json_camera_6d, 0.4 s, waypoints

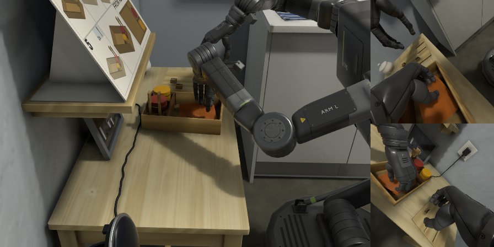R 107 -218 1289, 0 85 53, -99 9 -14, 45, tips 15 17 125, 21 77 125, 4 77 125, -12 78 121, -28 80 109. L 77 -60 1212, -1 88 48, -14 47 -87, 24, tips 15 -27 124, 21 -66 125, 4 -67 125, -12 -66 122, -28 -69 109. Base. Camera 641, 0 -85 -53
{"right": {"position": [0.107, -0.218, 1.289], "rotation": [0.168, 0.527, -0.833, -0.986, 0.090, -0.142], "gripper": 0.045, "thumb": [0.015, 0.017, 0.125], "index": [0.021, 0.077, 0.125], "middle": [0.004, 0.077, 0.125], "ring": [-0.012, 0.078, 0.121], "little": [-0.028, 0.080, 0.109]}, "left": {"position": [0.077, -0.060, 1.212], "rotation": [0.990, 0.077, -0.116, -0.139, 0.472, -0.871], "gripper": 0.024, "thumb": [0.015, -0.027, 0.124], "index": [0.021, -0.066, 0.125], "middle": [0.004, -0.067, 0.125], "ring": [-0.012, -0.066, 0.122], "little": [-0.028, -0.069, 0.109]}, "base": [0.000, 0.000, 0.000]}

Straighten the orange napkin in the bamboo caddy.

{"right": {"position": [0.107, -0.218, 1.290], "rotation": [0.168, 0.527, -0.833, -0.986, 0.090, -0.141], "gripper": 0.045, "thumb": [0.015, 0.016, 0.125], "index": [0.021, 0.077, 0.125], "middle": [0.004, 0.076, 0.125], "ring": [-0.012, 0.077, 0.121], "little": [-0.028, 0.080, 0.109]}, "left": {"position": [0.078, -0.040, 1.226], "rotation": [0.990, 0.073, -0.119, -0.139, 0.468, -0.872], "gripper": 0.025, "thumb": [0.015, -0.027, 0.124], "index": [0.021, -0.066, 0.125], "middle": [0.004, -0.067, 0.125], "ring": [-0.012, -0.066, 0.122], "little": [-0.028, -0.069, 0.109]}, "base": [0.000, 0.000, 0.000]}
